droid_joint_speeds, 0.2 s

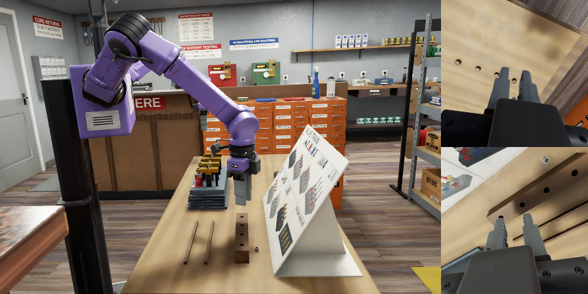R joints 148 54 -9 97 -40 -54 53, 436 -505 121, 0 1 -100, -62 -78 -1, 26. L joints 130 43 43 119 -51 -74 -104, 434 183 196, 0 0 -100, 7 100 0, 17. Torso joints 827. Base. Camera 231 -1293 474, 18 95 -25, 98 -20 -5

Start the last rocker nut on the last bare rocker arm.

[-0.71, 0.50, 0.63, -0.83, -0.10, -0.31, -1.19, 0.72, 0.00, 0.00, 0.00, 0.00, 0.00, 0.00, 0.00, 0.82, 0.000, 0.000, 0.000, 0.00]
